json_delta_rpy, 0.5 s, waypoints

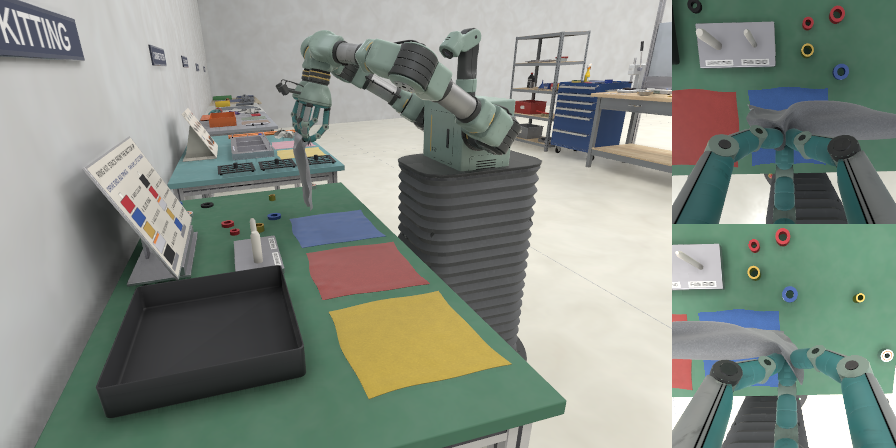R 556 -70 290, 26 0 -97, -49 -86 -13, 2, tips 0 -7 145, 15 7 143, 2 3 144. L 562 82 290, 26 0 -97, 48 -87 13, 1, tips 0 9 145, 9 -5 143, -7 -3 144. Base. Camera 751 1239 481, -20 -91 -37, -97 23 -5

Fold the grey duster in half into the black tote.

{"right": {"position": {"x": 0.5, "y": 0.9, "z": -0.2}, "rotation": {"roll": -0.1, "pitch": 0.0, "yaw": 0.0}, "grip": 0.01, "thumb": {"thumb_x": 0.0, "thumb_y": 12.7, "thumb_z": -7.6}, "index": {"index_x": -12.0, "index_y": -5.5, "index_z": -6.7}, "middle": {"middle_x": 13.7, "middle_y": -11.8, "middle_z": -12.6}}, "left": {"position": {"x": 0.4, "y": 1.1, "z": -0.4}, "rotation": {"roll": -0.1, "pitch": 0.0, "yaw": 0.0}, "grip": 0.00, "thumb": {"thumb_x": 0.0, "thumb_y": -11.5, "thumb_z": -6.5}, "index": {"index_x": -12.1, "index_y": 6.4, "index_z": -7.2}, "middle": {"middle_x": 15.0, "middle_y": 8.0, "middle_z": -10.4}}, "base": {"forward": 25.0, "left": 150.7, "turn_left": -0.3}}
